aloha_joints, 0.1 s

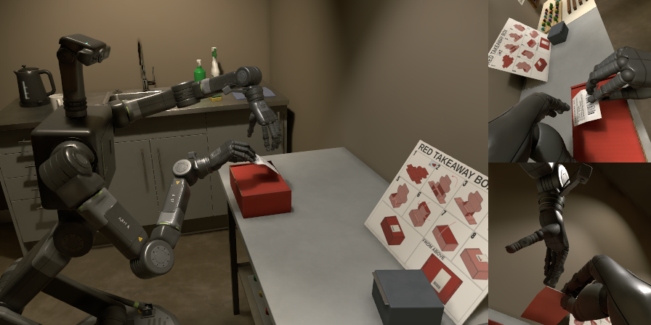R joints 39 13 -55 116 -54 -64 70, 547 -8 1026, 94 9 -34, 35 -8 93, 0, tips 15 40 124, 21 51 126, 4 53 125, -13 48 121, -28 49 109. L joints 103 21 -77 65 99 -80 -17, 588 61 1049, -7 12 -99, -46 88 14, 96, tips 15 12 123, 20 -102 125, 4 -106 125, -13 -106 121, -28 -104 102. Torso joints 241. Base. Camera 382 -1201 1530, 11 91 -40, 99 -13 -3
[1.804, 0.368, -1.346, 1.126, 1.731, -1.394, -0.298, 1.00, 0.015, 0.012, 0.123, 0.020, -0.102, 0.125, 0.004, -0.106, 0.125, -0.013, -0.106, 0.121, -0.028, -0.104, 0.102, 0.681, 0.227, -0.955, 2.018, -0.950, -1.115, 1.230, 0.00, 0.015, 0.040, 0.124, 0.021, 0.051, 0.126, 0.004, 0.053, 0.125, -0.013, 0.048, 0.121, -0.028, 0.049, 0.109, 0.241, 0.000, 0.000, 0.000]

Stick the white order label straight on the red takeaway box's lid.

[1.780, 0.383, -1.349, 1.157, 1.718, -1.375, -0.290, 1.00, 0.015, 0.013, 0.123, 0.021, -0.107, 0.123, 0.004, -0.106, 0.125, -0.013, -0.106, 0.122, -0.029, -0.105, 0.102, 0.647, 0.207, -0.962, 1.987, -1.007, -1.119, 1.281, 0.00, 0.015, 0.044, 0.123, 0.021, 0.047, 0.125, 0.004, 0.050, 0.124, -0.013, 0.048, 0.121, -0.028, 0.049, 0.109, 0.241, 0.000, 0.000, 0.000]
